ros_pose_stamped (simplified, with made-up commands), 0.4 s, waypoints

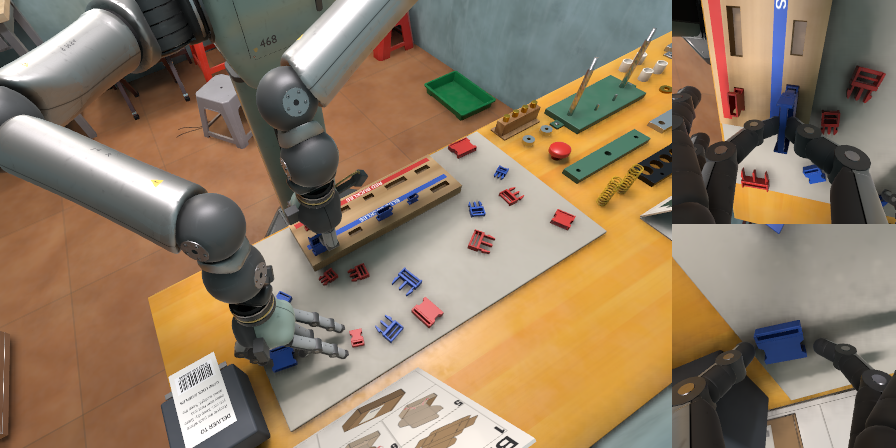R 599 -301 31, 14 -5 -99, 36 93 1, 53, tips 0 -36 145, 23 103 129, 0 34 146, -23 102 129. L 453 -140 81, -17 0 -98, 98 0 -17, 0, tips 0 7 143, 23 -78 145, 0 -7 146, -23 -78 145. Base. Camera 841 -244 646, -56 20 -80, 48 87 -12
right_pose: {position: {x: 0.5990, y: -0.3014, z: 0.0308}, orientation: {x: 0.180, y: 0.981, z: -0.010, w: 0.073}}
right_gripper: {position: 0.0525}
right_thumb: {thumb_x: 0.0000, thumb_y: -0.0358, thumb_z: 0.1453}
right_index: {index_x: 0.0230, index_y: 0.1025, index_z: 0.1289}
right_middle: {middle_x: 0.0000, middle_y: 0.0344, middle_z: 0.1465}
right_ring: {ring_x: -0.0230, ring_y: 0.1023, ring_z: 0.1290}
left_pose: {position: {x: 0.4535, y: -0.1404, z: 0.0813}, orientation: {x: -0.703, y: -0.706, z: 0.062, w: 0.061}}
left_gripper: {position: 0.0000}
left_thumb: {thumb_x: 0.0000, thumb_y: 0.0071, thumb_z: 0.1432}
left_index: {index_x: 0.0230, index_y: -0.0776, index_z: 0.1451}
left_middle: {middle_x: 0.0000, middle_y: -0.0071, middle_z: 0.1457}
left_ring: {ring_x: -0.0230, ring_y: -0.0780, ring_z: 0.1451}
base: {forward: 0.0000, left: 0.0000, turn_left: 0.000}

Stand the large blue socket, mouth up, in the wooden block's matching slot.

right_pose: {position: {x: 0.5998, y: -0.3013, z: 0.0253}, orientation: {x: 0.179, y: 0.981, z: -0.010, w: 0.073}}
right_gripper: {position: 0.0366}
right_thumb: {thumb_x: 0.0000, thumb_y: -0.0282, thumb_z: 0.1453}
right_index: {index_x: 0.0230, index_y: 0.1021, index_z: 0.1294}
right_middle: {middle_x: 0.0000, middle_y: 0.0278, middle_z: 0.1465}
right_ring: {ring_x: -0.0230, ring_y: 0.1021, ring_z: 0.1292}
left_pose: {position: {x: 0.4533, y: -0.1409, z: 0.0725}, orientation: {x: -0.704, y: -0.705, z: 0.063, w: 0.062}}
left_thumb: {thumb_x: 0.0000, thumb_y: -0.0199, thumb_z: 0.1252}
left_index: {index_x: 0.0230, index_y: -0.0782, index_z: 0.1452}
left_middle: {middle_x: 0.0000, middle_y: 0.0348, middle_z: 0.1127}
left_ring: {ring_x: -0.0230, ring_y: -0.0779, ring_z: 0.1452}
